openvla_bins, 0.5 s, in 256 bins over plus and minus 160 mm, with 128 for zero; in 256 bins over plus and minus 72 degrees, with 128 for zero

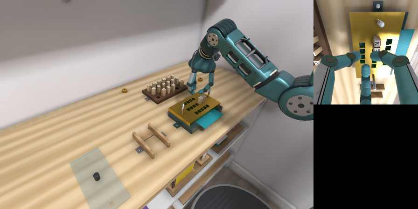R 161 -61 652, -5 80 60, 17 60 -78, 22, tips 0 -20 153, 16 9 152, -16 10 152. Base. Camera 1261, 2 -78 -63

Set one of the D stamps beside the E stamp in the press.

50 107 176 123 123 133 38 128 128 128 128 128 128 128 128 128 128 128 128
